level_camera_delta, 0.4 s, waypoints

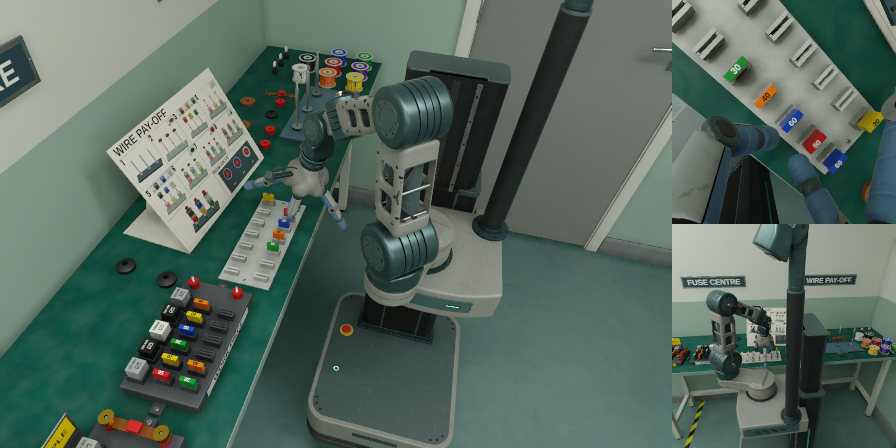R -65 783 847, -26 96 7, 25 0 97, 20, tips 0 -20 157, 124 0 138, 0 19 157, -124 0 138. Base. Camera 869, 3 70 71, 100 -5 0

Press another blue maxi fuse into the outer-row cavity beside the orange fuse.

R475540505500500500492t500504500i500500500m500495500r500500500 B500500500
